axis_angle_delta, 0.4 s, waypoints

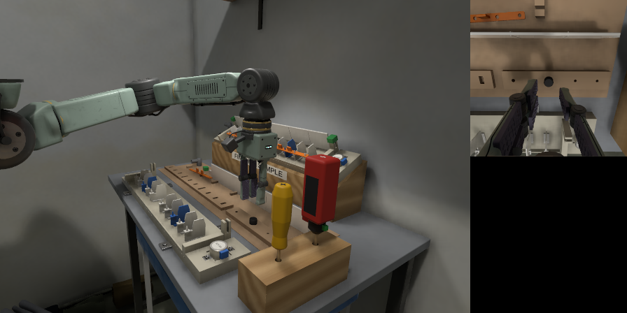R 684 -237 87, 0 0 -100, -8 -100 0, 32. Base. Camera 276 -690 339, 59 76 -26, 79 -61 1

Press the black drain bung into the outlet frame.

position: 0.0 0.1 -3.5; rotation: 0.89 0.40 -0.20 0.1
base: 0.0 0.0 0.0
